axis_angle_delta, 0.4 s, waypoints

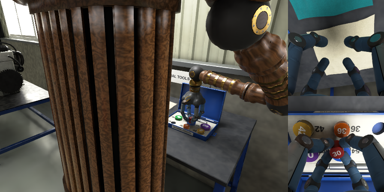R 527 56 70, 0 -1 -100, 66 75 -1, 23, tips 0 -19 178, 21 1 179, 0 23 177, -21 0 178. L 560 421 157, 0 0 -100, -58 82 0, 53, tips 0 36 179, 36 0 179, 0 -36 179, -36 0 179. Base. Camera -367 -380 579, 69 64 -36, 68 -73 1

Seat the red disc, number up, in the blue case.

right position: -2.8 8.0 -0.2; rotation: 0.86 -0.44 0.25 0.3; gripper: 0.8; thumb: 0.0 1.7 -0.9; index: -2.7 0.0 -1.7; middle: 0.0 -2.6 -1.5; ring: 2.4 0.2 -1.4
left position: 0.0 0.0 0.0; rotation: -0.81 -0.58 0.08 0.1; gripper: 5.2; thumb: 0.0 0.0 0.0; index: 0.0 0.0 0.0; middle: 0.0 0.0 0.0; ring: -0.1 0.0 0.0
base: 0.0 0.0 0.0
